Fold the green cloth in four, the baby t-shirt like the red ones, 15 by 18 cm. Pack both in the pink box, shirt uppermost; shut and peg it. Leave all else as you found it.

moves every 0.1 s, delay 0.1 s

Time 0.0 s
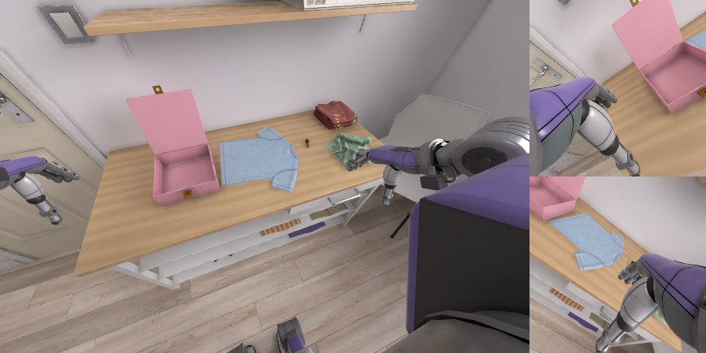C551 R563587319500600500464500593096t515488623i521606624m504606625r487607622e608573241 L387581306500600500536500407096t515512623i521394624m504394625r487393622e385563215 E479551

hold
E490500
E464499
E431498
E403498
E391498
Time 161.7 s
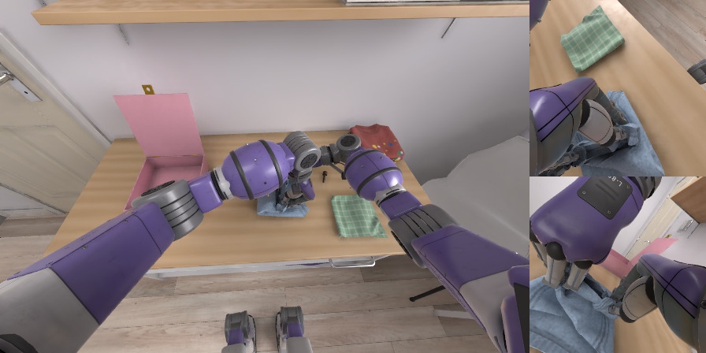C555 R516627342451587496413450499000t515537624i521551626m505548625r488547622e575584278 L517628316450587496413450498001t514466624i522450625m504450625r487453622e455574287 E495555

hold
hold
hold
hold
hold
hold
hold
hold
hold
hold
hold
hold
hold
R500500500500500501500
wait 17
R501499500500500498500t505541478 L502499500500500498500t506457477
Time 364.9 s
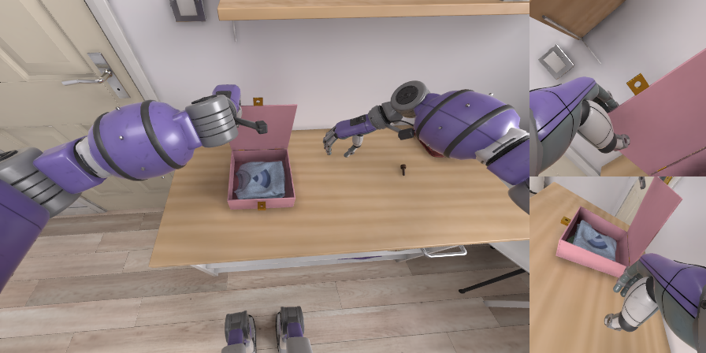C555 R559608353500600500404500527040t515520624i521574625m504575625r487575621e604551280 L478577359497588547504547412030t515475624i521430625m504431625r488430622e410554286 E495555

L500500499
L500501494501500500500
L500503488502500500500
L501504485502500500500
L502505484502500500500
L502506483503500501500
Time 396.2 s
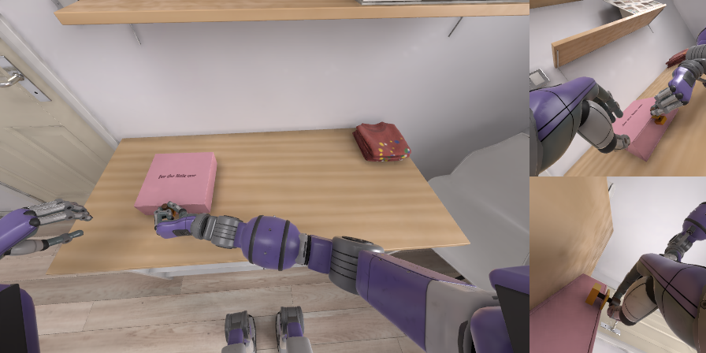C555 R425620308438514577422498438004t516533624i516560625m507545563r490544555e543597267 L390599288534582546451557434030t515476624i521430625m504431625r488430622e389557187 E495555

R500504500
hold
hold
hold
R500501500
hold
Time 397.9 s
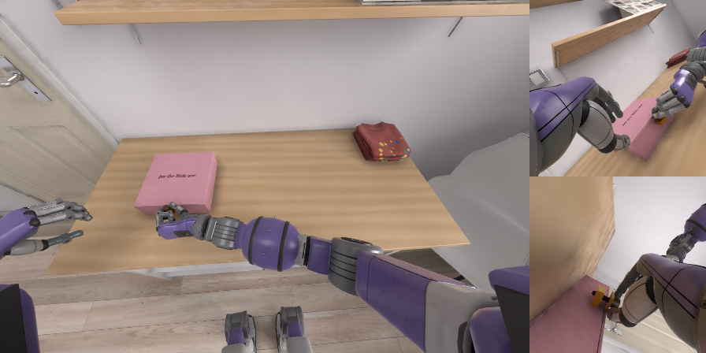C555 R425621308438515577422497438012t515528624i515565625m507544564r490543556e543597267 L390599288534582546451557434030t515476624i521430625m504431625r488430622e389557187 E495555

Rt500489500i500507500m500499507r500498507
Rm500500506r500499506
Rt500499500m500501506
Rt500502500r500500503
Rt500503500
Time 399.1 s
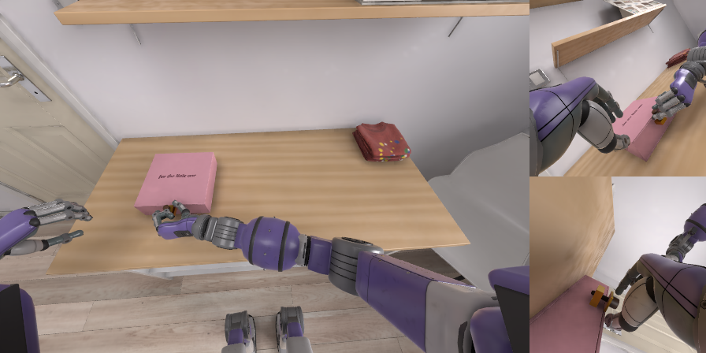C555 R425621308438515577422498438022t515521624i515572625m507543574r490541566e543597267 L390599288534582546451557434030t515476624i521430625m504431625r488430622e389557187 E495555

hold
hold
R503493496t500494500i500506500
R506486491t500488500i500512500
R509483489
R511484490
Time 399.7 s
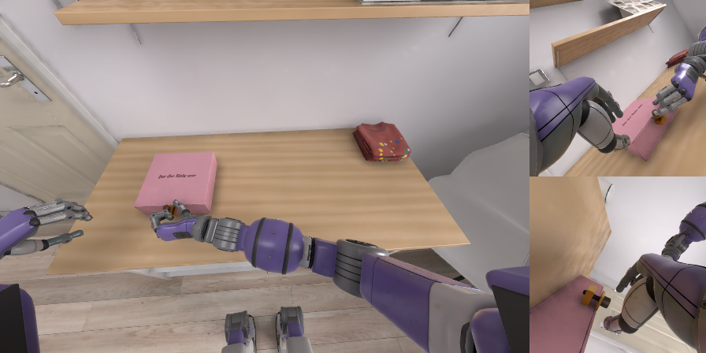C555 R427616305438515577422497438036t515512624i515582625m507543574r490541566e547598265 L390599288534582546451557434030t515476624i521430625m504431625r488430622e389557187 E495555

R514482491
R517481492
R521480492
R524479492
R527480493
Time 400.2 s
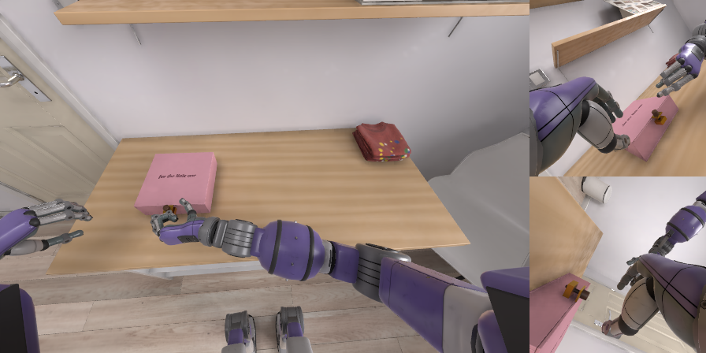C555 R437606301438515577422498438039t515509624i515584625m507543574r490541566e558597264 L390599288534582546451557434030t515476624i521430625m504431625r488430622e389557187 E495555

R529482493
R530485493
R530486493
R531488494
R530489495e529492490
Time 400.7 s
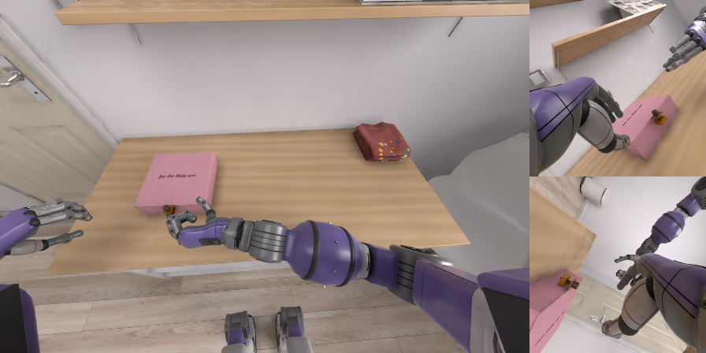C555 R453598297438515577422498438039t515509624i515584625m507543574r490541566e574594262 L390599288534582546451557434030t515476624i521430625m504431625r488430622e389557187 E495555

R529491495e528491490
R527493495
R525494497
R524495498
R522497498
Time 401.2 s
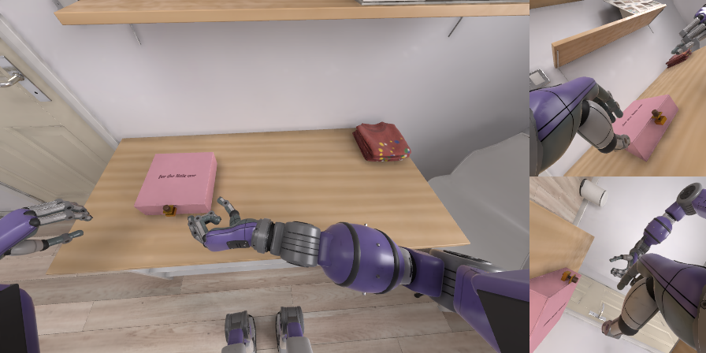C555 R467594295438515577422498438039t515509624i515584625m507543574r490541566e587588258 L390599288534582546451557434030t515476624i521430625m504431625r488430622e389557187 E495555

R520498497
R512499498
hold
R500500501
hold
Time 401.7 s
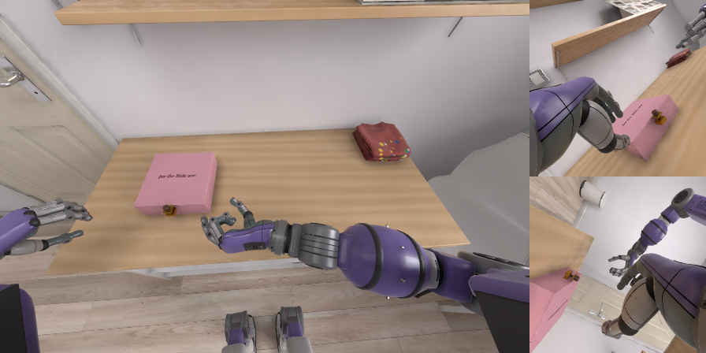C555 R472594294438515577422497438039t515509624i515584625m507543574r490541566e593585256 L390599288534582546451557434030t515476624i521430625m504431625r488430622e389557187 E495555

hold
hold
hold
hold
hold
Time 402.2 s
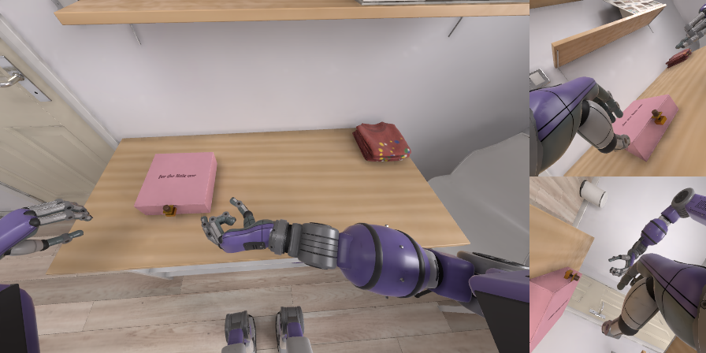C555 R472594294438515577422497438039t515509624i515584625m507543574r490541566e593585256 L390599288534582546451557434030t515476624i521430625m504431625r488430622e389557187 E495555

hold
hold
hold
hold
hold
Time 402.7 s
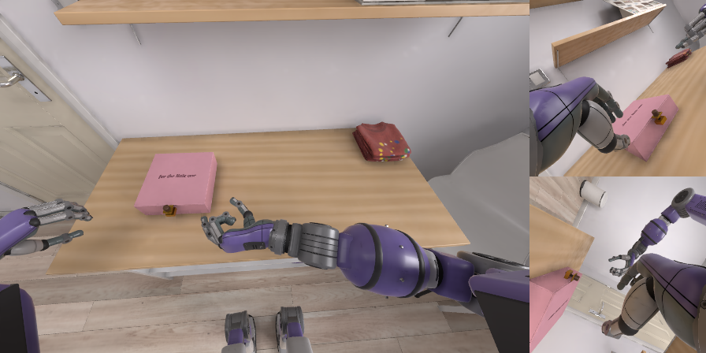C555 R472594294438515577422497438039t515509624i515584625m507543574r490541566e593585256 L390599288534582546451557434030t515476624i521430625m504431625r488430622e389557187 E495555

done
